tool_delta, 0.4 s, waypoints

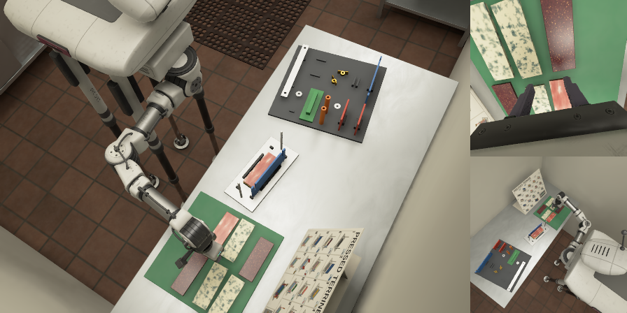R -206 1343 324, 3 100 -2, -86 4 51, 56. Base. Camera 1416, -8 89 44, 100 9 0

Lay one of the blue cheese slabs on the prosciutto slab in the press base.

R573458509496500497500 B500500500
